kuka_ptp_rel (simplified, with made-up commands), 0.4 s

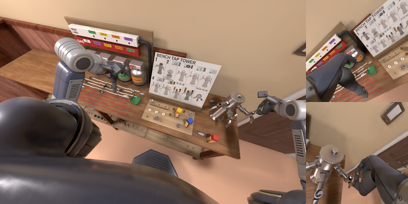R joints 75 57 -71 99 34 -76 33, 521 -417 1028, 7 -4 -100, 92 -38 8, 0, tips 18 36 106, 19 54 108, 7 45 63, -10 42 56, -22 42 51. L joints 74 58 -50 130 60 -108 27, 382 295 1131, 0 0 -100, -100 0 0, 96, tips 15 12 123, 21 -106 124, 4 -106 125, -13 -107 122, -28 -104 102. Torso joints 661. Base. Camera 99 23 1508, 50 18 -85, 33 -94 0

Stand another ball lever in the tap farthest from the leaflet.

R: PTP_REL {A1 0.08, A2 -0.51, A3 -0.35, A4 -0.19, A5 -0.49, A6 0.46, A7 -0.04}
R: GRIP(0.4)
